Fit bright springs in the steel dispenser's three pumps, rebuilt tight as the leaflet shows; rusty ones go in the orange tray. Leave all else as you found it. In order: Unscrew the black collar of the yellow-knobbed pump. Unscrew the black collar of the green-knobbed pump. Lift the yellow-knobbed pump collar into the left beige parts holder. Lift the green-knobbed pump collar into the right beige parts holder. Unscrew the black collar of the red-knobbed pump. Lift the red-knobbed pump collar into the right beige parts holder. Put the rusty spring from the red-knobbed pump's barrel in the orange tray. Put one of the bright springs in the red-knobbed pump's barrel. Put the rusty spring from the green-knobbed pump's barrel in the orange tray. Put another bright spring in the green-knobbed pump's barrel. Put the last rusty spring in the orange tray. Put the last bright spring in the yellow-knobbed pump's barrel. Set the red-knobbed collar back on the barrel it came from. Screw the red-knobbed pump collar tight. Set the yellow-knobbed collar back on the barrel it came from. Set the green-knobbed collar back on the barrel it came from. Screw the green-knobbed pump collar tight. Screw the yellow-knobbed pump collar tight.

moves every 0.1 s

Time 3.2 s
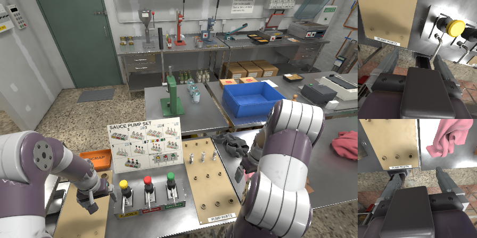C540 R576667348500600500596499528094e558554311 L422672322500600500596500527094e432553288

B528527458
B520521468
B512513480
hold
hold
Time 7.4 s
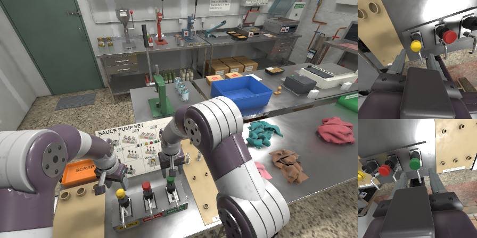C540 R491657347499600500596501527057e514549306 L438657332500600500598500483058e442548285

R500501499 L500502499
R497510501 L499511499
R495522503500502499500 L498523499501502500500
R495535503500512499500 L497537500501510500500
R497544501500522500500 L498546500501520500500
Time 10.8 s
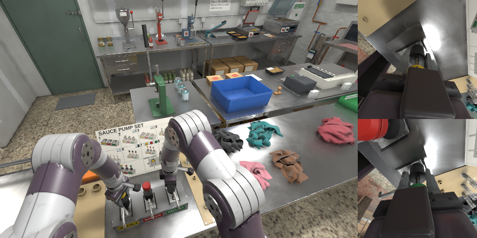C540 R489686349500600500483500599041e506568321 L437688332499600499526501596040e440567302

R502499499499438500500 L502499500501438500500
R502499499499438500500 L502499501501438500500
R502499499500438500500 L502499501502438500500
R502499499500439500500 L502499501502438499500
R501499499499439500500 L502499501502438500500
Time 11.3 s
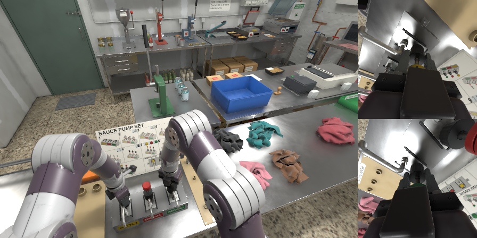C540 R489686349500600501404500528041e506568321 L437688332500600499424501565040e440567302

R501499499499442500500 L502499502502443500500
R502499499500463500500 L501499502501463500500
R502499499500486499500
hold
hold
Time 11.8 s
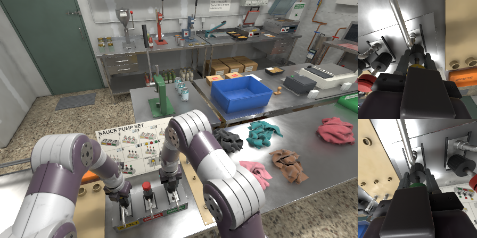C540 R489686349500600500404500473041e506568321 L438688332500600499401500516040e440567302

L501499500500500500500
hold
hold
hold
L501499499500500500500
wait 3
R502499500500500500510 L501499499500500500510
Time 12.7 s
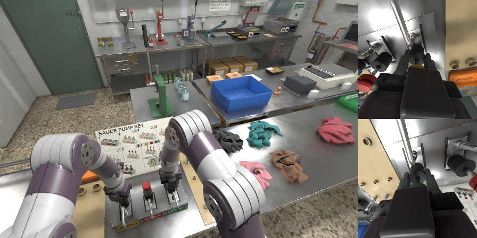C540 R489686348500600500404500473041e506568320 L438687331500600499401501515040e440567302

R502499500500500500506 L501499499500500500507
R501499499500501499500
R500498499500516499500 L500498500501516500500
R500496499500539499500 L500497501502540500500
R500495499501555499500 L500496501501556501500
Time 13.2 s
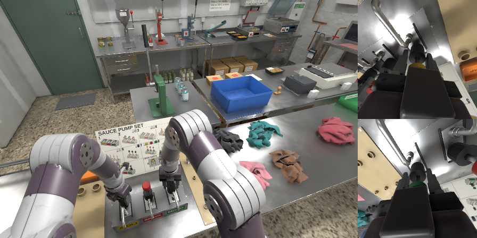C540 R489685349500600500400500509047e506567320 L438687332500600500413500550047e440566301

R500495499501561500500 L501495500501561501500
R500497499500562500500 L501495500500561500500
R501498499500561500500 L500497499500561500500
R501499499500561499500 L500499500500561500500
R500499499500561499500 L500500499500561500500
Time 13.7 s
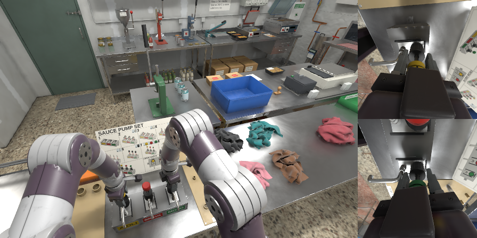C540 R489684348500600500464500593047e506566320 L438686332500600500506500600047e440565301

R500499499500561500500 L500500499500561500500
R500499499501561500500 L500499499500561501500
R500499499501561499500 L500499499500561501500
R500499499500561499500 L501499499500561501500
R500499499500561500500 L500499499500561500500
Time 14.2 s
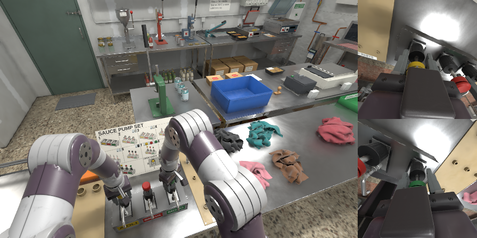C540 R489684349501600500567500574047e506566319 L438686332500600501592500538047e440566301

R501500499500561500500 L500499499500560500500
R501500499501561500500 L500499499500560501500
R500499499501561500500 L501499499500561501500
R500499499500560500500 L501499499500561501500
R500499499500561500500 L500500499500561500500
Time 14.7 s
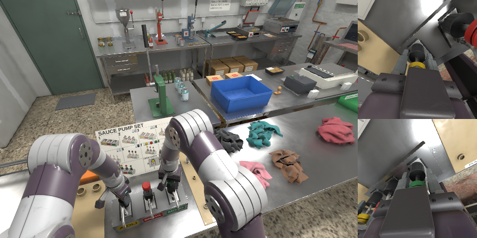C540 R489684348500600500596500473047e506567320 L438686332500600501576501435047e440565301

R500499499500561500500 L500500499500561500500
R500499499501561500500 L500499499500561501500
R501499499501561499500 L500499499500561501500
R501499499500561499500 L501499499500561501500
R500500500500560500500 L500500499500561500500
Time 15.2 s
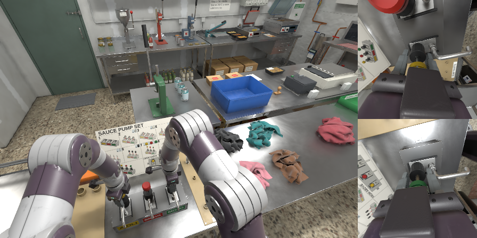C540 R489684349500600500518499402047e506567319 L438686332500600500475500403047e440566301

R500502500501561500500 L500502499500561500500
R500503499501561500500 L500503499500561500500
R500503499501561500486 L501503499501560501486
R501502499500545500500 L500502499501545500500
R501501499500522500500 L501501500501522500500
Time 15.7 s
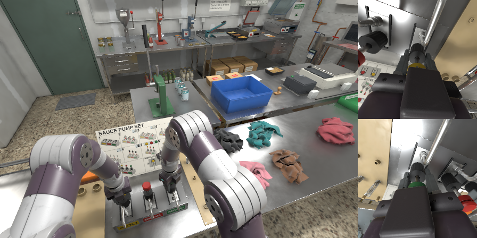C540 R489686349500600500430500428040e506568320 L438687332500600500407501464041e440567302

R501501499
hold
R501501499500484500500 L501501500500484500490
R501501499500460500490 L501501500500460500500
R501501499500443500500 L501501500500443500500
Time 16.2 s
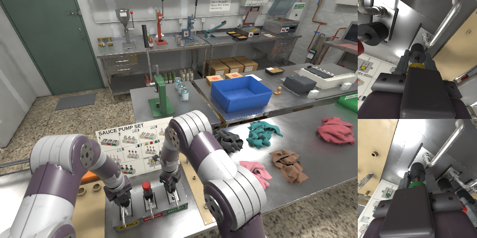C540 R489686349500600501458501409040e506568321 L437687332500600501424500435041e440567302

R501501499499438500500 L501501500500438500500
R502501499499438500500 L501501500500438499500
R502501499499438501500 L501501500500438499500
R502501499499437500500 L501501500500438499500
R501501500499437500500 L501501500500438499500
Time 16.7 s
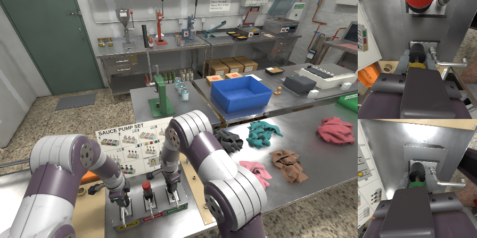C540 R489685349500600501563501422040e506568320 L437687332500600500524500403041e440567302

R501501500499438499500 L501501500500437499500
R502501500499438499500 L501501501500437500500
R502501500499437500500 L501501501500438499500
R501501500500437500500 L501501501501438499500
R501501500500438499500 L501501501501437499500
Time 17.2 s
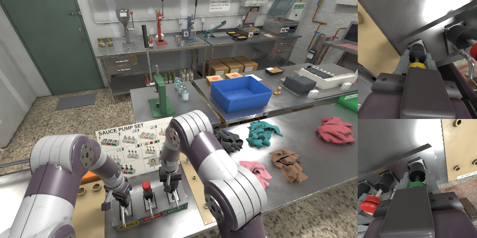C540 R489685349499600500598501521040e506568321 L437687332499600500598501478041e440567302

R501501500500438499500 L501501501500437499500
R501501500499437499500 L501501501500438499500
R501501500500437499500 L501501501501438499500
R501501500500438500500 L501501501501438499500
R501501500500438500500 L501501501501438499500
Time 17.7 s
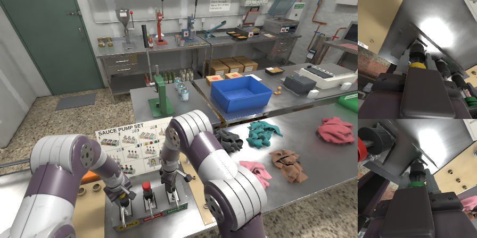C540 R489685349500600500525500597040e506567321 L437687332499600499563501577041e440567302

R500501500500437500500 L501501501501437499500
R500501500500437500500 L500501501501437499500
R500501499500438500500 L500501501501438500500
R500501499500438500500 L500501501501438500500
R501501499499437500500 L500501500502437500500
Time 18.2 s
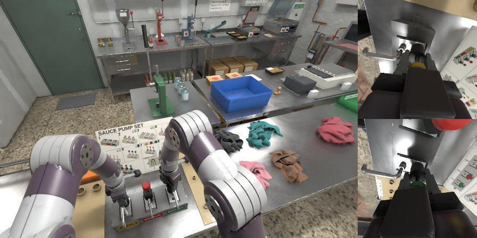C540 R489685349500600500424500565040e506567320 L437687332500600499459501591041e440567302

R501501499499437500500 L500501500502437500500
R501501499499438500500 L500501500501438500500
R501501499499438500500 L500501500501438500500
R501501499499453500500 L500501500501453500500
R501501499500476500500 L500501500501477501500
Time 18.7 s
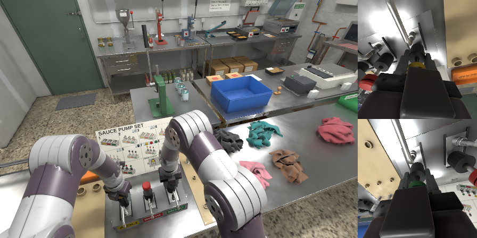C540 R489685349500600500403500476040e506567320 L437686332500600500402500519041e440567301

L501501500500493501500
hold
hold
R501499499500500500500 L501499499500500500500
hold
hold
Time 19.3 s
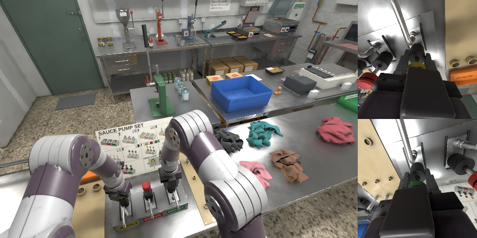C540 R489685349500600501403500474040e506567319 L438686332500600500401500517041e440566301

hold
hold
R500499499500500500510 L501499500500500500510
R500499499500500500507 L501499500500500500507
hold
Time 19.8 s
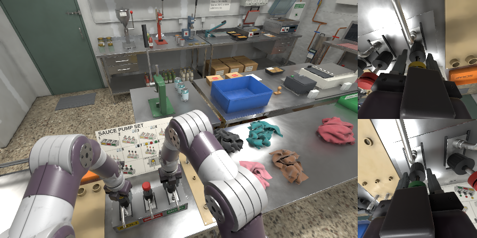C540 R489685349500600501403500474047e506567319 L438686332500600500401500517051e440566301

R501500500 L500500499
R501499499500510500500 L500499499500510500500
R501498498500533500500 L500498499501533500500
R501497498500552500500 L500497499501553500500
R501496499500560500500 L500496499500560500500
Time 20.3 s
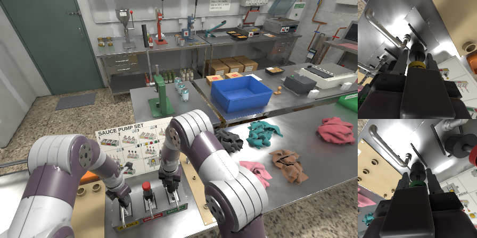C540 R489684348500600500403500526047e506567319 L438686332500600501424500565048e440566300

R500496499500561499500 L500496499500561500500
R500498499500561499500 L500498499500561500500
R500499499500561500500 L500499499500561501500
R500499499501561500500 L500499499500561501500
R500499499501561499500 L501499499500561500500
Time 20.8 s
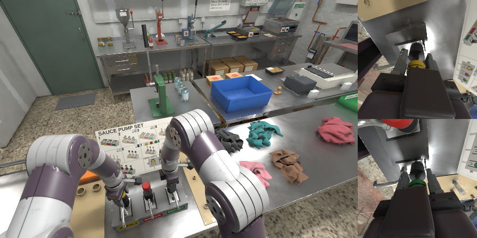C540 R489683348500600500481500598047e506566319 L437685332500600501524500597048e440565300

R500500499500561499500 L501500499500561500500
R500500499500561500500 L500500499500561501500
R501499499500561500500 L500499499500561501500
R501499499500561500500 L500499499500561500500
R501499499501561500500 L500499499500560500500
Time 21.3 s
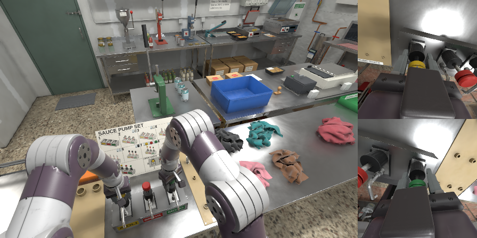C540 R489683349500600500579500561047e506566319 L437685332500600501598500522048e440565300

R500499499501561499500 L500500499500560501500
R500499499500561500500 L501499499500561501500
R500500499500561500500 L501499499500561501500
R501500499500561500500 L500499499500561501500
R500499499500561500500 L500500499500561501500
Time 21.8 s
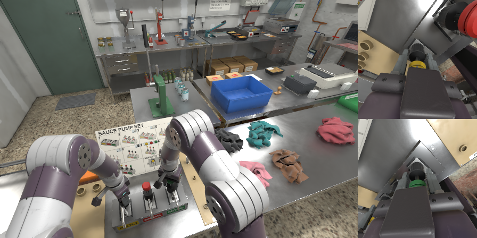C540 R489684349500600500590500456047e506566319 L437685332500600500563501422048e440565300

R500499499501561500500 L500499499500561500500
R500499499501561499500 L500499499500561500500
R500499499500561499500 L500499499500561501500
R500500499500561500500 L501500499500561501500
R501502499501561500500 L501502499500561500500
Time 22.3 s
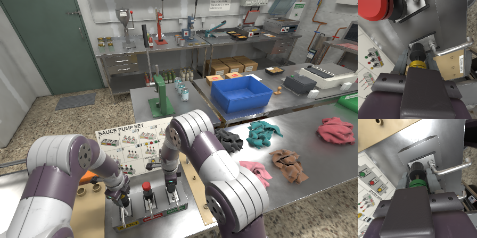C540 R489684349500600500500500400047e506566319 L438685332500600500459500409048e440565300

R501503499501560500500 L500503499500561500500
R500503499501561499500 L500503499500561500500
R500502499500550499486 L500502499501550500485
R500501499500526500500 L500501499501526500500
hold
